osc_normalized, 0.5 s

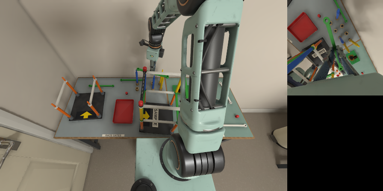R 525 76 264, 0 0 -100, 94 -34 0, 11. Base. Head 0 57. Camera -10 135 807, 54 0 -84, 0 -100 0

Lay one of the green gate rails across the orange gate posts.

[0.000, 0.000, 0.000, 0.000, 0.000, 0.000, 1.00, 0.000, 0.490, 0.000, 0.000, 0.000]
